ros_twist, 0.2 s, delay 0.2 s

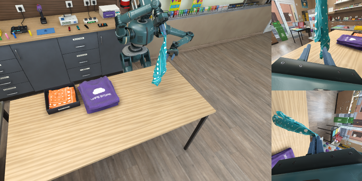R 563 -116 571, 74 -1 -67, 66 21 72, 3. L 479 59 265, 67 -73 -10, -72 -62 -30, 41. Base. Camera 1437 -784 1102, -61 34 -72, 43 90 6

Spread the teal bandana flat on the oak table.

right_twist: {linear: {x: 0.000, y: 0.000, z: 0.000}, angular: {x: 0.00, y: 0.00, z: 0.00}}
right_gripper: {position: 0.000}
left_twist: {linear: {x: 0.028, y: -0.080, z: -0.004}, angular: {x: 0.21, y: -0.28, z: 0.33}}
left_gripper: {position: 0.041}
cmd_vel: {linear: {x: 0.000, y: 0.000}, angular: {z: 0.00}}
